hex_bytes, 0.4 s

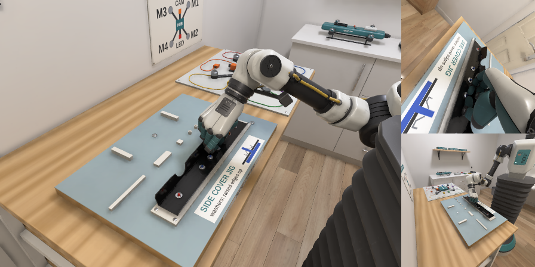R 54 425 496, -15 98 12, -60 0 -80, 0, tips 17 37 103, 19 56 103, 7 44 67, -10 40 60, -22 39 54. Base. Camera 459, 2 61 80, 100 -4 0

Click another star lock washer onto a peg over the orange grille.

76082D706800800800FC68008008007F382581A8008008258017FF8247F87F8820800800800
